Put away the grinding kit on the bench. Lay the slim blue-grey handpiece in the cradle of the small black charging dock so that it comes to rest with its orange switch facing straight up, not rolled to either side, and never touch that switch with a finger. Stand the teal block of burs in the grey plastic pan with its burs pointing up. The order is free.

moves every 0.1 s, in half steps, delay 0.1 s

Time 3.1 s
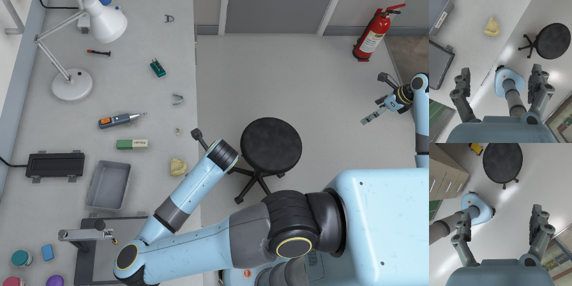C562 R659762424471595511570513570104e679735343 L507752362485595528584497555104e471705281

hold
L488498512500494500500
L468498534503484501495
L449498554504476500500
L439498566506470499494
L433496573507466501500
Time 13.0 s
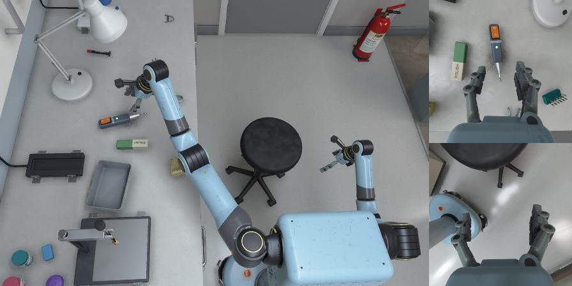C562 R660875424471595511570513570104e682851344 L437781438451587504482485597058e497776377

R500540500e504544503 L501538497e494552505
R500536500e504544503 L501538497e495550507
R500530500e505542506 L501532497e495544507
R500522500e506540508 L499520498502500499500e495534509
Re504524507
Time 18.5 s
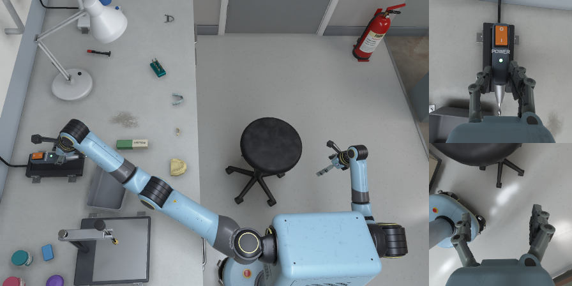C562 R659885425471595511570513570104e683863346 L376788384448586505495492600034e467779348

hold
hold
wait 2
L502496499
hold
hold
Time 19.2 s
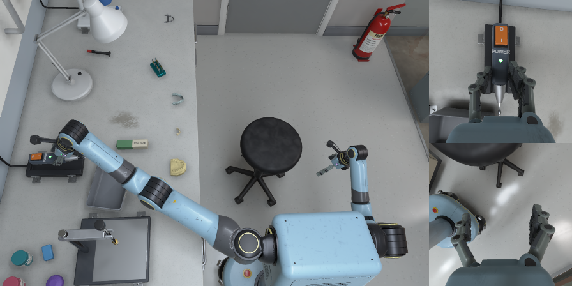C562 R659885425471595511570513570104e683863346 L376788383448585505495492600034e467778348

hold
L494518499
L488538501
L487546502
L492540503
L496528501
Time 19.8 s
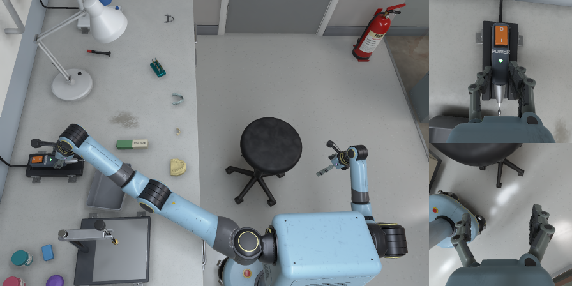C562 R659885425471595511570513570104e683863346 L374796384448585504495492600034e466782346

L499520498
hold
hold
hold
L500498500
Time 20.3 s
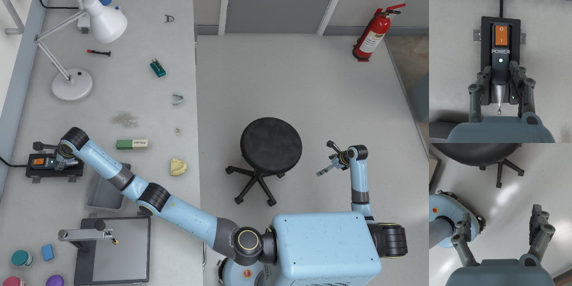C562 R659885425471595511570513570104e683863346 L374800384448585505495492600034e465786345

hold
hold
L502498499
L502500499500500500514
hold
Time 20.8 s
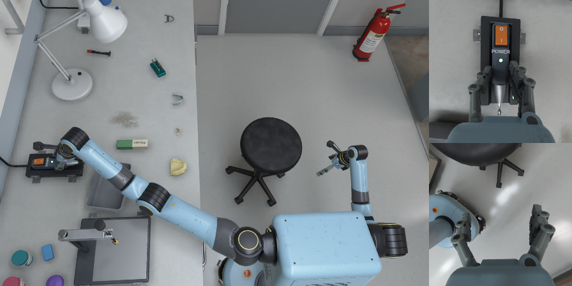C562 R659885425471595511570513570104e683863346 L374800384448585505495492600034e465786345

hold
L500500500
hold
hold
hold
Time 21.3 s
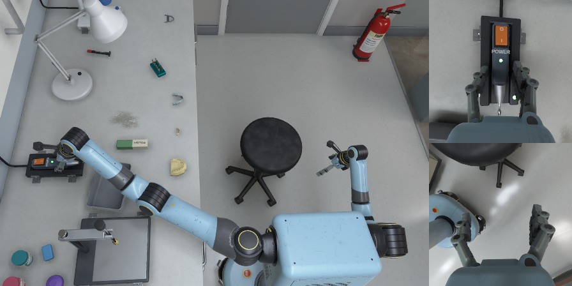C562 R659886425471595511570513570104e683863346 L373801384448586505495492600048e465786345

L506472501
L513448505501502502500
L522432521501506502500
L525436539501510504500
L532454570500516507500
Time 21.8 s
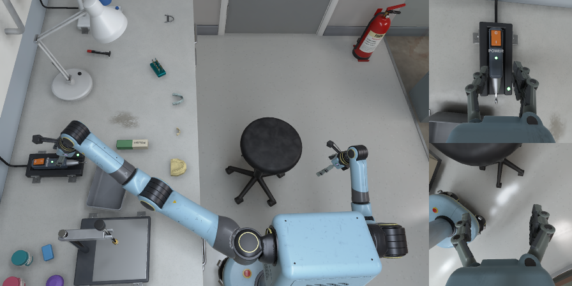C562 R659885425471595511570513570104e683863346 L377788388447585508500491600048e468778350

L534478595500520510500
L537492606501524512500
L541498605502524510500
L545500603502524510500
L548500601501524509500
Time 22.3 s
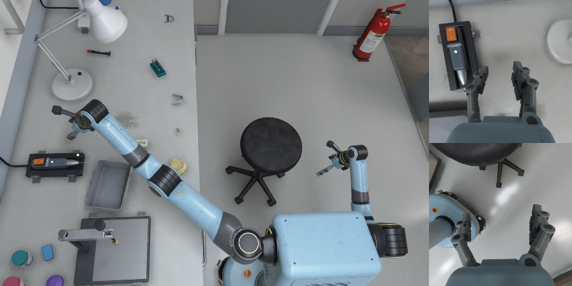C562 R659885425471595511570513570104e683863346 L387785413443580518519491598048e474778359

L551502598503524508500
L556500598504524509504
L557502597504524509500
L560504594503524508504
L564506589505524507500
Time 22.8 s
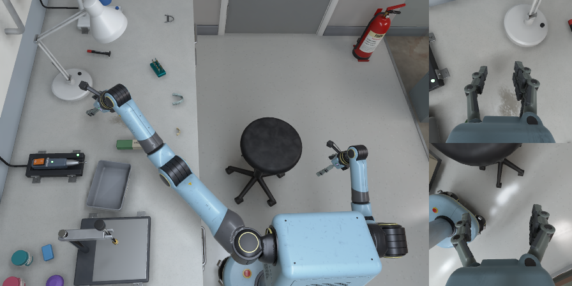C562 R659886425471595511570513570104e683863346 L402786439442574533540492591054e482781368

L569506589505524507500
L571506585505524507500
L574506585505522507504
L576508581505522507500
L579508579506522505503
